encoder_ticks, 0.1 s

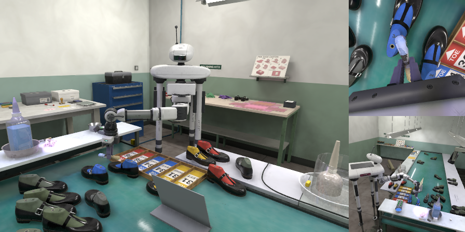R joints 3 98 91 80 81 86 17, 674 -423 835, -1 -8 -100, -99 16 0, 14. Torso joints 521. Base. Camera 1774 -180 1326, -97 8 -24, 8 100 2
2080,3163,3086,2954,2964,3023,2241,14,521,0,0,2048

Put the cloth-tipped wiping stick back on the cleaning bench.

2133,3195,3097,2971,2956,3019,1911,0,521,0,0,2048
